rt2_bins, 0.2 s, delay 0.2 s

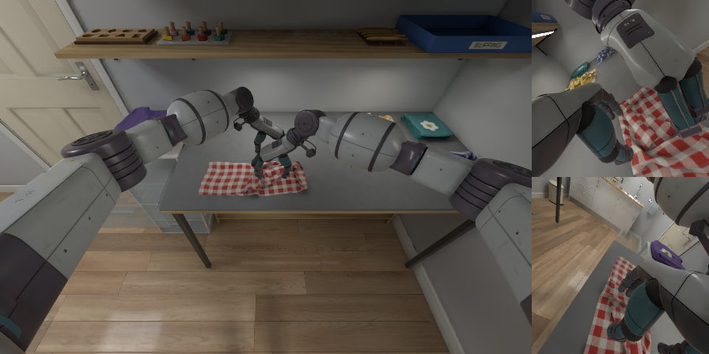R 702 -25 894, -1 0 -100, 7 100 0, 73, tips 21 11 153, 30 104 155, 6 104 154. L 824 -21 895, -1 0 -100, -2 100 0, 72, tips 21 -12 154, 30 -104 155, 6 -104 154. Base. Head 0 49. Camera 161 0 1495, 66 0 -75, 0 -100 0

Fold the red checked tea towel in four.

0 129 158 128 128 128 128 98 128 128 128 128 128 128 128 128 128 129 157 128 128 128 128 101 128 128 128 128 128 128 128 128 128 128 128 128 128 128
